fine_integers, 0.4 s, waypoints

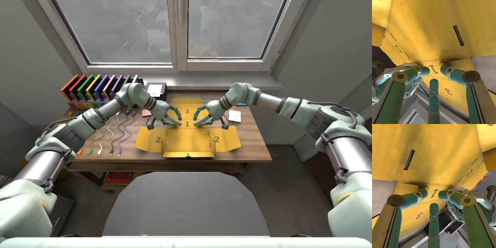R 548 -57 39, -1 69 -72, -1 72 69, 23, tips 0 -23 148, 16 9 147, -15 9 147. L 548 41 39, 1 -69 -72, -1 72 -69, 23, tips 0 23 148, 15 -9 147, -15 -9 147. Base. Head 0 49. Camera 104 0 536, 65 0 -76, 0 -100 0
54818,-5661,3864,170,-29104,-11726,2313,0,-2266,14792,1563,919,14685,-1547,902,14662,54793,4055,3879,-110,29120,-11719,2261,0,2255,14822,1535,-929,14655,-1511,-868,14660,0,0,0,-3,8541

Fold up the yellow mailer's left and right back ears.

54882,-5767,4941,310,-29678,-9822,2173,0,-1941,14704,1589,944,14698,-1578,916,14675,54787,4182,4923,-67,29995,-9808,2262,0,2134,14766,1569,-940,14668,-1533,-887,14681,-9,-53,-2,5,8541
